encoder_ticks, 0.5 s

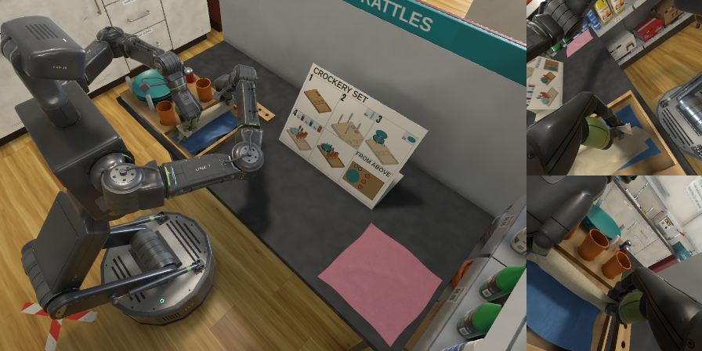R joints 76 17 -68 77 95 -67 -42, 520 51 887, 10 10 -99, -5 99 9, 0, tips 15 35 125, 25 50 126, 6 49 126, -10 43 56, -22 41 51. L joints 82 39 -80 121 95 -67 -4, 336 33 884, -10 10 -99, -6 99 10, 0, tips 15 -34 125, 24 -47 125, 8 -49 126, -10 -42 56, -22 -42 51. Torso joints 323. Base. Camera 18 -760 1753, 37 44 -82, 76 -65 0
2908,2245,1272,2927,3124,1290,1573,0,15,35,125,25,50,126,6,49,126,-10,43,56,-22,41,51,2984,2489,1139,3423,3126,1285,2003,0,15,-34,125,24,-47,125,8,-49,126,-10,-42,56,-22,-42,51,323,0,0,2048

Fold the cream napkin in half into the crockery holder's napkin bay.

2866,2284,1291,2937,3147,1301,1516,0,16,50,121,22,43,123,6,42,123,-10,43,56,-21,41,51,2993,2428,1101,3395,3087,1290,2051,0,16,-50,121,22,-43,123,6,-41,123,-10,-43,56,-22,-42,51,324,0,0,2048
